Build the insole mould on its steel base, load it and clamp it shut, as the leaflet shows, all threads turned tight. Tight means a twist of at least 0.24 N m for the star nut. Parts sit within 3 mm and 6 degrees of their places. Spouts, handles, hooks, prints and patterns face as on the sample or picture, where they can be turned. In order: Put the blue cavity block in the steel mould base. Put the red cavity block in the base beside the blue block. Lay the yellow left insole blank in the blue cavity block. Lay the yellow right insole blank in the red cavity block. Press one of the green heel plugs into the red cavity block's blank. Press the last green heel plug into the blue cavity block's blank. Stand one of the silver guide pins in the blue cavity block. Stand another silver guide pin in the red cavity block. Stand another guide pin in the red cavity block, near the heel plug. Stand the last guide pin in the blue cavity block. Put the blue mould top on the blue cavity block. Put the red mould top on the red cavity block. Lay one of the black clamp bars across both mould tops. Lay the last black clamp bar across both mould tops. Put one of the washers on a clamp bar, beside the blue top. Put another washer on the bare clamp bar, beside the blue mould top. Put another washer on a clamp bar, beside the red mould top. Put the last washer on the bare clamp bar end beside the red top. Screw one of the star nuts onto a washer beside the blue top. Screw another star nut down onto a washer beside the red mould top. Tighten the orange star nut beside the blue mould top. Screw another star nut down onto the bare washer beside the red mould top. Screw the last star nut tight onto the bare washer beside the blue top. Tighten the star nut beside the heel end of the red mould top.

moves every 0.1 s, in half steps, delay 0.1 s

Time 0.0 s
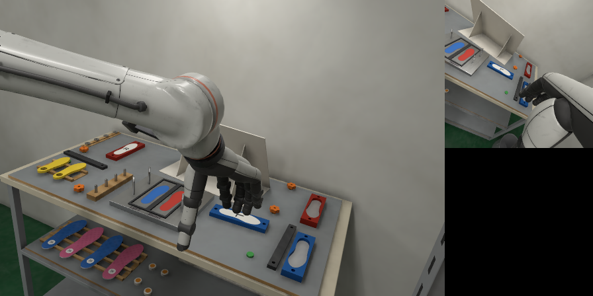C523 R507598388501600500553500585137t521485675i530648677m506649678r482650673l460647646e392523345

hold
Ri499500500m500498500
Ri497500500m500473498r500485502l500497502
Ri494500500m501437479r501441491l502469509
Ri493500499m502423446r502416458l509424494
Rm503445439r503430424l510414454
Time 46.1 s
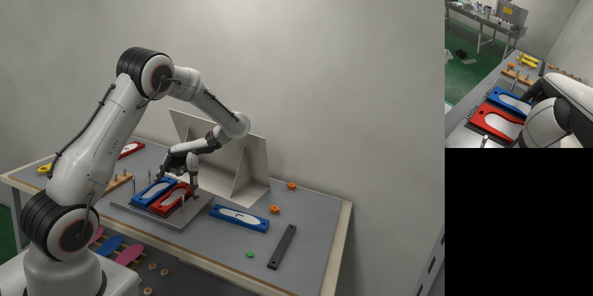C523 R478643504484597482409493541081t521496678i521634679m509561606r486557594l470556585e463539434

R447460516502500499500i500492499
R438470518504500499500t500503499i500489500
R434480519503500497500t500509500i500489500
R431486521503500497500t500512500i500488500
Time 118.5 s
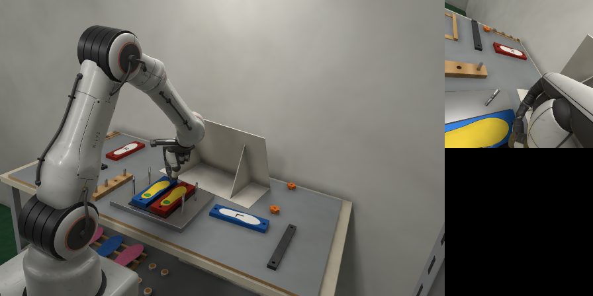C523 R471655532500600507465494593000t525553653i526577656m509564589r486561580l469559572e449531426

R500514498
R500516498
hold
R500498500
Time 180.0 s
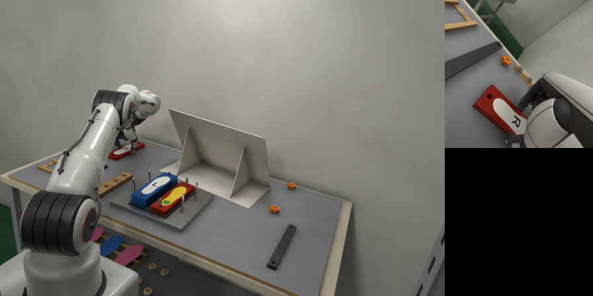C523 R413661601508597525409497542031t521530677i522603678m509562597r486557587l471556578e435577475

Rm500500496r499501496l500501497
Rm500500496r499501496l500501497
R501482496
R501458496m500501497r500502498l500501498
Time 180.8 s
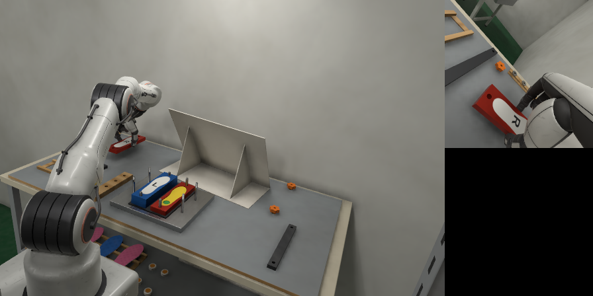C523 R415646597508596525409497542032t522531677i522604678m509563589r486560581l469559573e436565469

R550440428
R554458418
R560474411
R560484411
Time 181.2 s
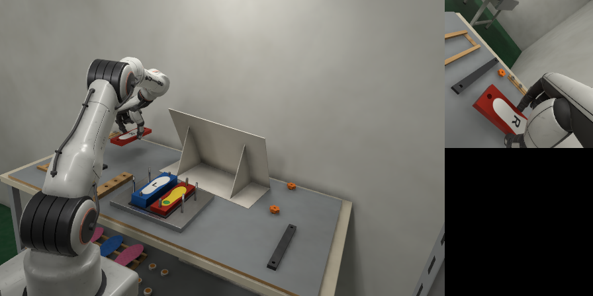C523 R425635582508596526409496542032t522530677i522603678m509564589r485561579l468560572e440548454

R560492409
R560494409
R562496410
R562496410
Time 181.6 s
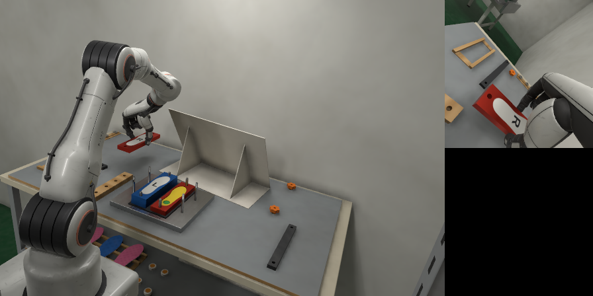C523 R439634560508596526409496542032t522530677i522603678m509564589r485561579l468560572e443537440

R560498411
R560498409
R560498409
R560496409
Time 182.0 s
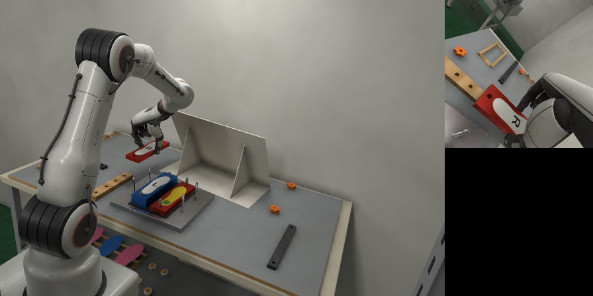C523 R452634542508596526409496542032t522530677i522603678m509564589r485561579l468560572e445531428

R563498408496498499500
R562498412
R560500411
R560502409
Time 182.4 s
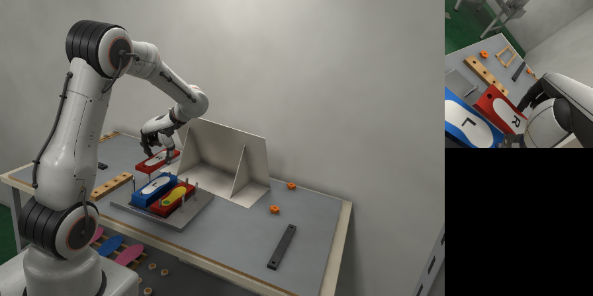C523 R463634525508596526409496541032t522530677i522603678m509564589r485561579l468560572e445527417

R560508411
R559514413
R548522427
R530532452
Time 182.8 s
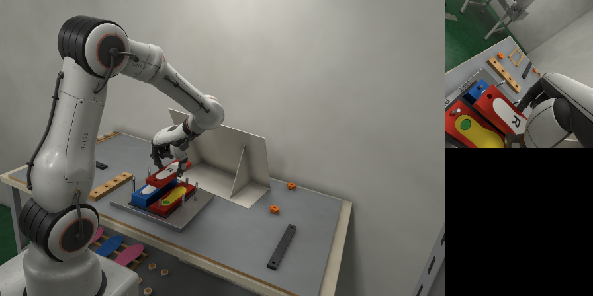C523 R476637506508596526409496541032t522530677i522603678m509564589r485561579l468560572e446526410

R514532475
hold
R500500498
hold
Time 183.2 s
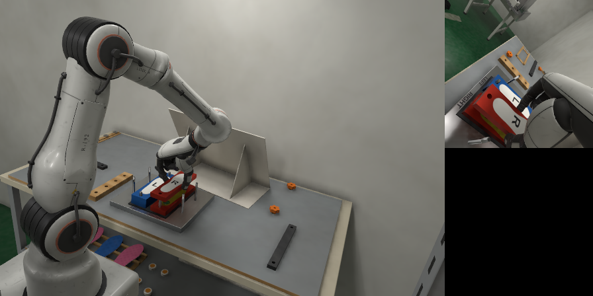C523 R478642502508596525409497541032t522530677i522603678m509564589r485561579l468560572e447526411

hold
hold
hold
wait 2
R498498500500498500500
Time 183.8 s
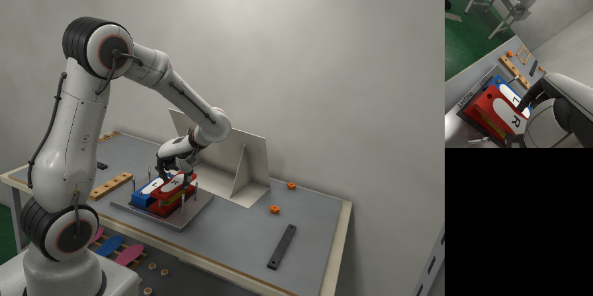C523 R478642502508597525409497541032t522530677i522603678m509564589r485561579l468560572e447526412

R498502501500496500500
R498504501
R498506500
R499504498
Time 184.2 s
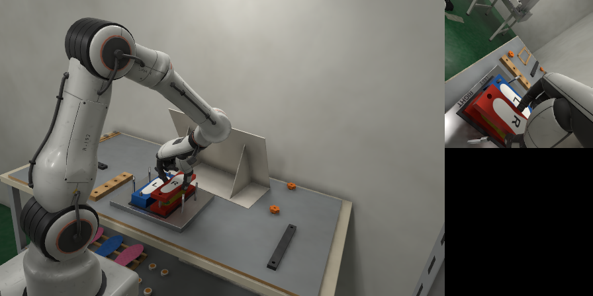C523 R478644503508597525408497539032t522530677i522603678m509564589r485561579l468560572e448527413

R499504498
R500506498
R500508498
R500506498
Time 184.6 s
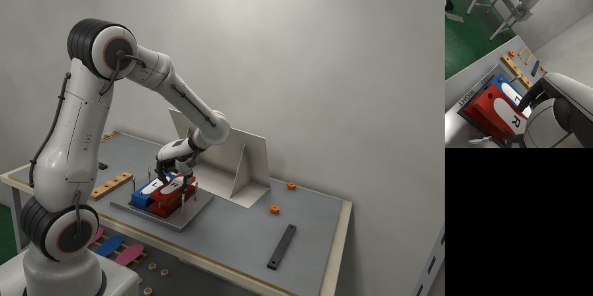C523 R478646503508597525408497539032t522530677i522603678m509564589r485561579l468560572e449527414

R499506498501500502500
R499506498
R500506498501500502500
R500506498501500502500
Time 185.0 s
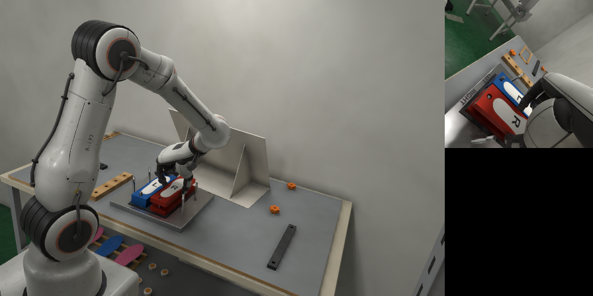C523 R478648503507597525408496539032t522530677i522603678m509564589r485561579l468560572e451528415

R500506498501500502500
R499506498
R499504498
R499502498
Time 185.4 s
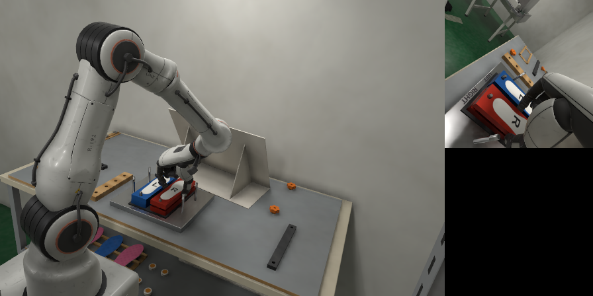C523 R478650503505597526408495539032t522530677i522603678m509564589r485561579l468560572e452528416

hold
hold
hold
Rt498484499i500499500l502500500
Rt498481499i500499500
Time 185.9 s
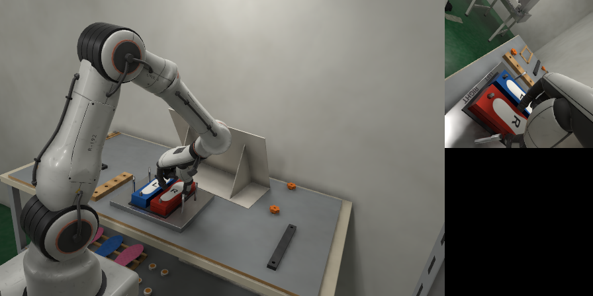C523 R478651503505597526408494539038t521525677i522602678m509564589r485561579l469560572e452528416

Rt498481499i500501500
R500502498t499491500i500501500
Rt500503501
Rt501508501
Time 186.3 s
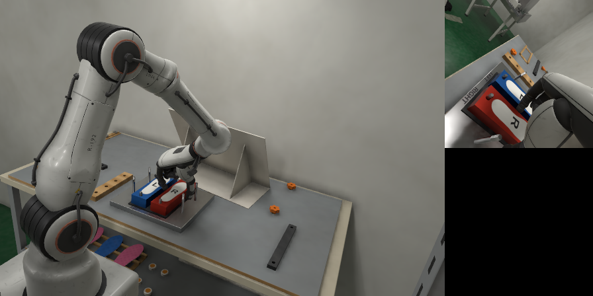C523 R478651503505596526408495539051t520512676i522603678m509564589r485561579l469560572e452528416

R500498498
Rt500504500
Rt500502500
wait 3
R500486498
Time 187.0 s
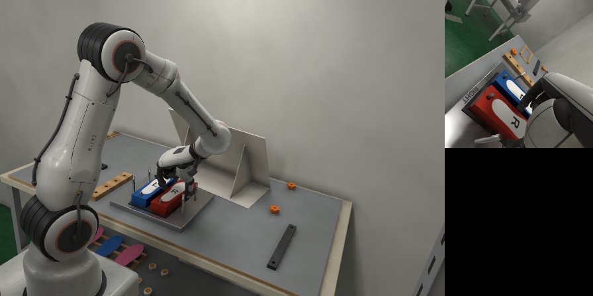C523 R478651503505597526408495539043t520519677i522604678m509564589r485561579l469560572e452528416

R500474498
R500470498
R499476498
R498484500
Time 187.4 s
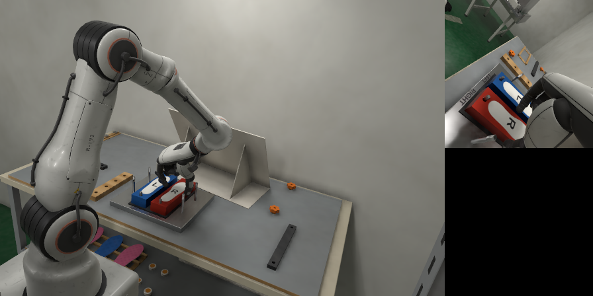C523 R478646502505596526408495539043t520519677i522604678m509564589r485561579l469560572e450527414

hold
hold
hold
R500498498l500501500
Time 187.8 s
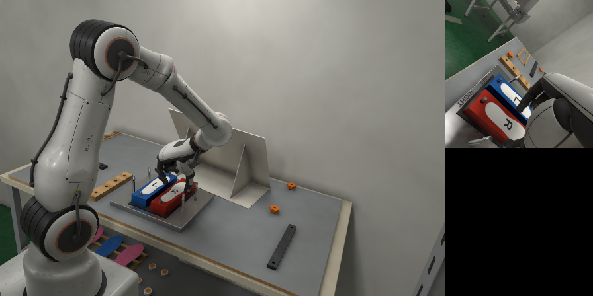C523 R478645503505597526408495539043t520519677i522604678m509564589r485561579l469560572e450527414

Rt500497500i500506501m500500501l500501500
Rt500486501i499521502m500499505r501499502l500500501
Rt501479501i500530501m500497510r501496504l500499502
Rt501476500i500536497m500500511r501495508l500498505
Rt501479497m500500509r500498507l501496510
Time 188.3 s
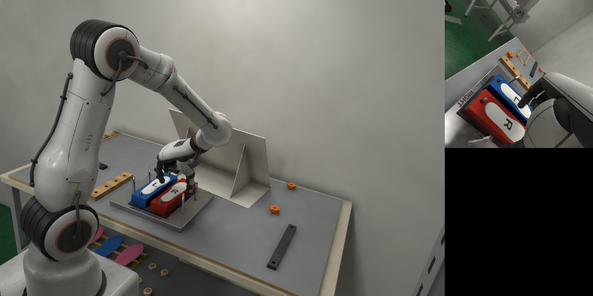C523 R478645503505597526408495539072t521502678i521630680m509562596r486558582l468560573e450527414

Rt500486497i500513497m500500507r500500506l500497506
Rt500493498r500500503l501499503
Rr500500503l501500502
R502496499t500506501i500497501r499500505l501499504
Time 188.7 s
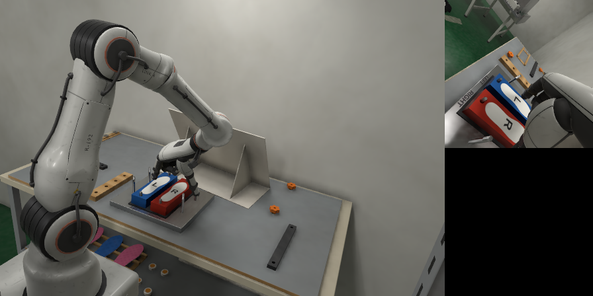C523 R478645503505597526408495539100t521485675i521649676m509562605r486557589l469557581e450527414

R517484496500504500500t500512501i500492502
R534472494500512502500t500512501i500489502
R549476493500522502500t500512500i500489501
R555486494498532501500t500512500i500489500
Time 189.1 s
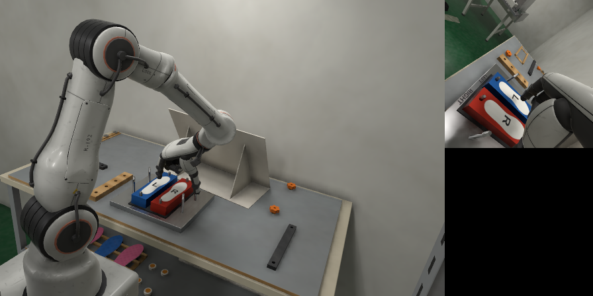C523 R483641502506597525411494545082t522497677i521638678m509562605r486557594l469556585e450527412

R550494495496536501500t500512500i500489500
R544496496496538499500t500513500i500490500
R540498495498538500500t500512500i500489500
R538496495498538500500t500510499i500490500
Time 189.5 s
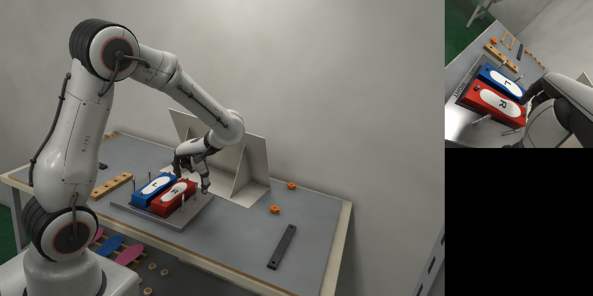C523 R495640501511597520428494569057t522515677i521623678m509562605r486557594l469555585e450526410

R540496495498538500500t500508495i500489498
R540498497498538500500t500509488i500489490
R540498497498538500500t501509484i501488483
R540498497498538500500t500504490i502489481
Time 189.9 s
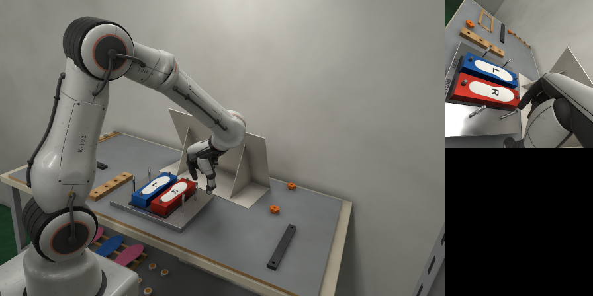C523 R503640500514598514448495585038t522526668i522608672m509562605r486557594l469555585e448526407

R540498495500538500500t501504490i502490488
R540498495500538500500t501508493i501496495
R540498495500538502500t501505495i500497500
R541498493500536502500i500497500
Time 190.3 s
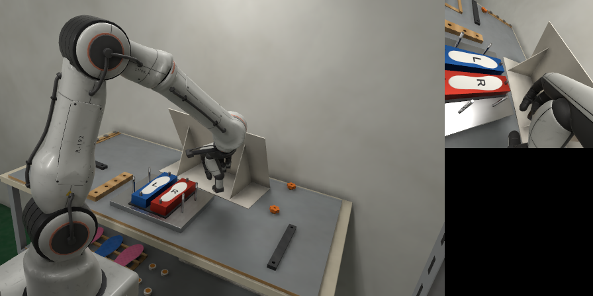C523 R512640499516598509474495596025t523534655i524598656m509562605r486557594l469555585e447525406

R541498491498536500500
R539498491498538500500t500501500
R537498490500538500500t501505500i500499500
R538498486500536500500t501505499i501497499m500500499r500500499l501500499
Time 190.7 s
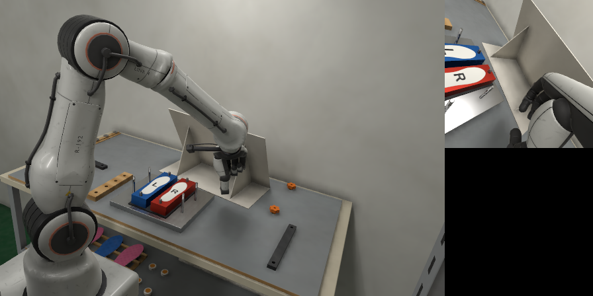C523 R522640496515599503505496600022t523536655i524595656m509562605r486557594l469555585e447525406

R541498485500538500500t500502500i500499500m500500501r500501500l501500500
R539498484500538500500t500502499i500497499m499500500r500500499
R537498484500538502500t500500501i500501500m500500501r500500501
R537498482500538502500t500501500
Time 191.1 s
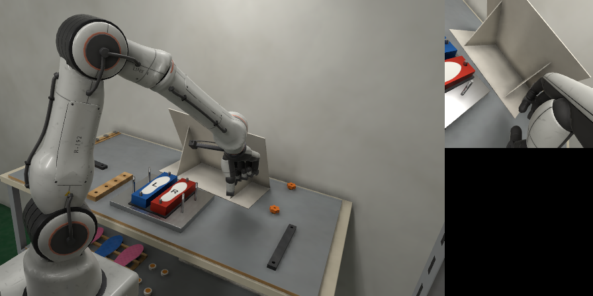C523 R531640492512599499533497594017t524539654i524593656m509561605r486557593l470556584e447525405

R538498480500536500500t500499500
R536500478500536500500
R532500477500536500500
R530498476500536500500
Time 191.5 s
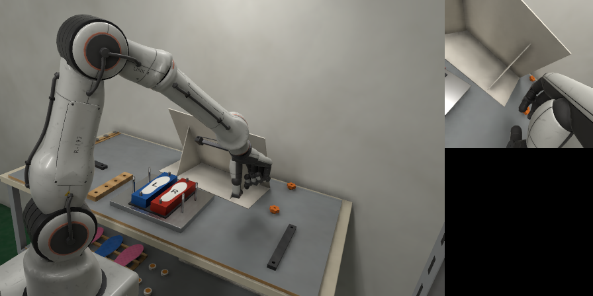C523 R538640488510599497555497583018t524539654i525594656m509562606r486557594l470555585e447525405

R530498476500536500500
R531498474500536500500
R529500472500536502500
R529500472500536502500
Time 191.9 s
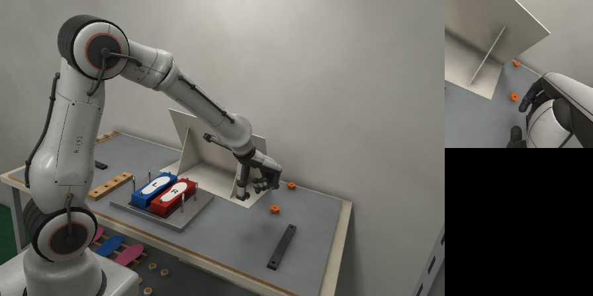C523 R544640483507600495576498565018t524538654i525594656m509562606r486557594l470555585e448525406

R532500470500536500500
R530500470500536500500
R530502470500538500500
R530504470500538500500
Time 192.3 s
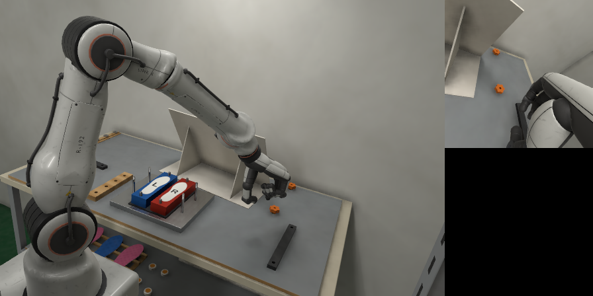C523 R551641476504600495591499542018t524538654i525594656m509562606r486557594l470555585e449526407

R530506468500538500500
R530506468500538500500
R530510470500538500500
R527514471500538500500
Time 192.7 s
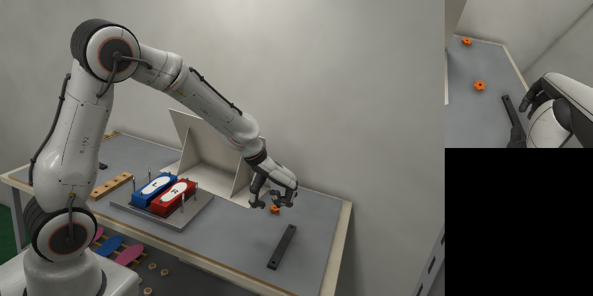C523 R557642470501600496599499515018t524538654i525594656m509562606r486557594l470555585e453527409

R527516471502536499500
R525518471500536498500
R522522474500538498500
R522528478500538500500
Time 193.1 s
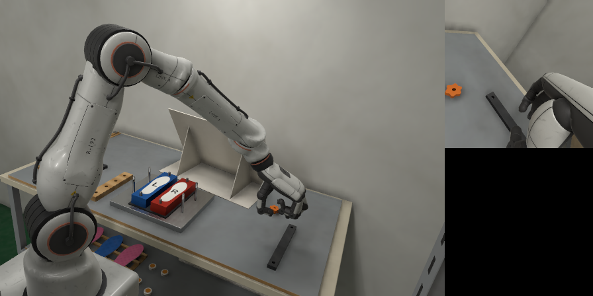C523 R563646464500600498599499487018t524538654i525594656m509562606r486557594l470555585e458529413

R520540478500536500500
R517552479502536499500
R511558486500526498500
R504556493500514498500
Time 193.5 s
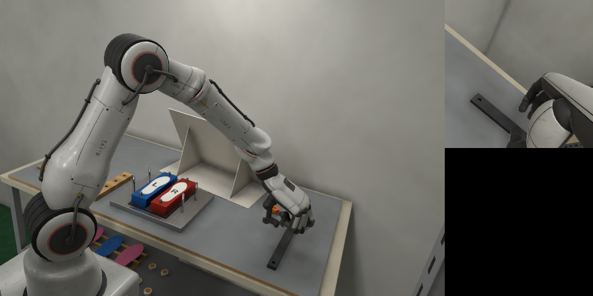C523 R567656459500600500592500460018t524538654i525594656m509562606r486557594l470555585e467534419

R499536498
R499514498
R498498500498500500500
hold
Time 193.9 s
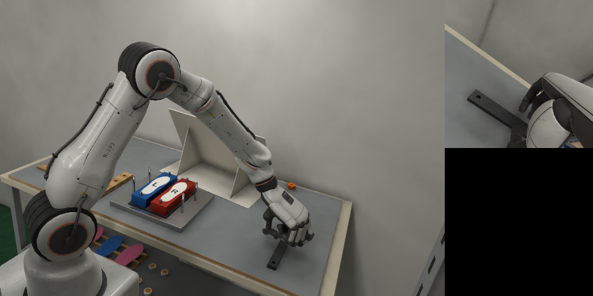C523 R568662459500600500590500457018t524538654i525594656m509562606r486557594l470555585e469536421

R498498500
hold
R500500498
R500504500
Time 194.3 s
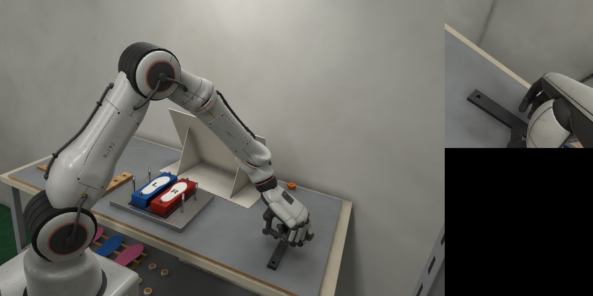C523 R568663459500600499590500457018t524538654i525594656m509562606r486557594l470555585e469536421

R500506500
R498508500
R499508498
R499510498
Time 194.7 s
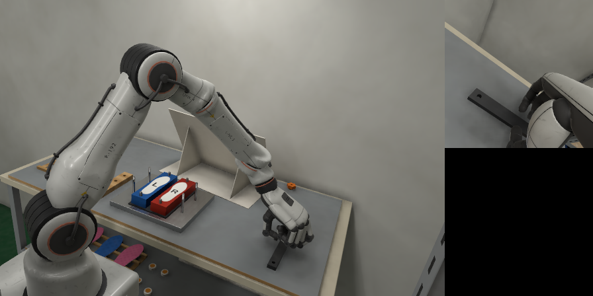C523 R568664459500600499590500457018t524538654i525594656m509562606r486557594l470555585e470537422

R498510500
R498508500
R498508500
R499508498
